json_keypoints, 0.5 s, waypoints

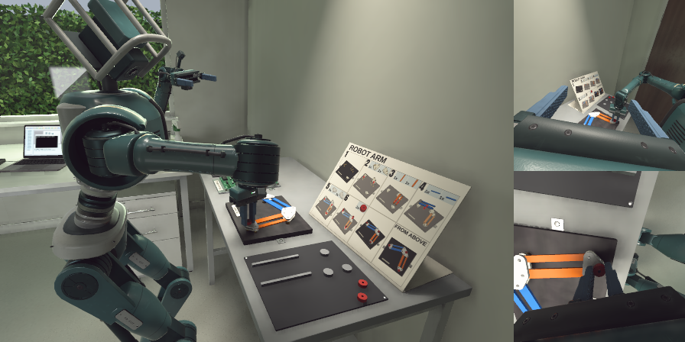R 384 -102 52, 0 0 -100, -93 -38 0, 20. L 305 277 453, 59 -81 -7, -81 -58 -12, 110. Base. Camera 170 -864 523, 28 89 -36, 96 -29 2
{"right": {"points": [384.0, -101.7, 172.1, 403.2, -94.1, 52.1, 365.8, -109.3, 52.0]}, "left": {"points": [234.9, 374.1, 461.8, 252.7, 239.8, 445.9, 357.8, 314.8, 461.0]}, "base": [0.0, 0.0, 0.000]}

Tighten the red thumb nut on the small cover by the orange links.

{"right": {"points": [382.2, -100.6, 172.1, 392.7, -99.7, 52.1, 372.8, -101.8, 52.0]}, "left": {"points": [234.5, 374.5, 461.4, 252.4, 240.1, 445.5, 357.4, 315.1, 460.6]}, "base": [0.0, -0.1, 0.000]}
